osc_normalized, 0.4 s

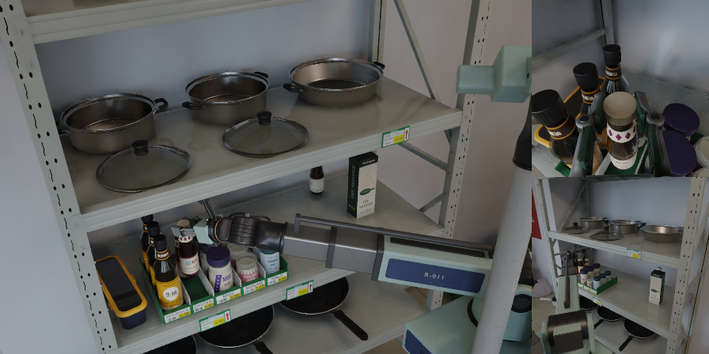R 630 614 240, 84 47 -28, 49 -87 0, 34. Base. Camera -533 889 1075, 78 -36 -51, -44 -89 -5

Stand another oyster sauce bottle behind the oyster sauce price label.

[0.021, -0.002, -0.085, 0.000, 0.000, 0.000, 0.99, 0.000, 0.000, 0.000]
